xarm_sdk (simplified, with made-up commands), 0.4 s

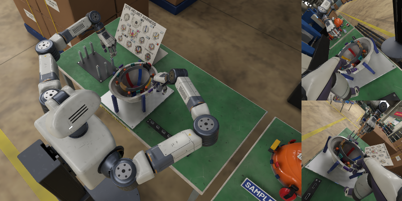R 551 41 1024, 0 0 -100, 8 100 0, 45, tips 15 17 124, 24 77 125, 6 77 126, -10 41 66, -21 39 60. L 542 446 1030, 0 0 -100, -4 100 0, 44, tips 15 -17 124, 24 -77 126, 6 -76 125, -10 -40 66, -21 -39 59. Base. Camera -74 -484 2113, 41 39 -83, 69 -73 0
right.set_servo_cartesian([551.4, 40.9, 1024.2, -179.8, 0.2, 175.5])
right.set_gripper_position(397)
right.move_thumb(14.9, 17.0, 124.0)
right.move_index(23.9, 76.7, 125.4)
right.move_middle(6.0, 77.0, 125.6)
right.move_ring(-9.7, 40.6, 66.4)
right.move_little(-21.1, 39.1, 59.9)
left.set_servo_cartesian([542.3, 446.3, 1029.9, -179.9, 0.3, -177.7])
left.set_gripper_position(394)
left.move_thumb(14.6, -17.0, 124.2)
left.move_index(24.0, -76.6, 125.5)
left.move_middle(6.5, -76.4, 124.8)
left.move_ring(-9.6, -40.2, 65.7)
left.move_little(-21.3, -39.1, 59.2)
base.move(0.0, 0.0, 0.0)

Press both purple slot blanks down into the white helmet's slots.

right.set_servo_cartesian([549.0, -58.8, 1045.5, -179.6, 0.0, 172.8])
right.set_gripper_position(398)
right.move_thumb(15.0, 16.9, 124.1)
right.move_index(23.9, 76.8, 125.4)
right.move_middle(5.9, 77.1, 125.5)
right.move_ring(-9.7, 40.6, 65.5)
right.move_little(-21.7, 38.9, 59.2)
left.set_servo_cartesian([515.8, 548.5, 1052.2, -180.0, 0.2, -172.4])
left.set_gripper_position(390)
left.move_thumb(14.7, -17.0, 124.2)
left.move_index(23.9, -76.7, 125.5)
left.move_middle(6.4, -76.4, 124.8)
left.move_ring(-9.6, -40.2, 65.8)
left.move_little(-21.0, -39.2, 58.6)
base.move(0.0, -0.2, 0.0)
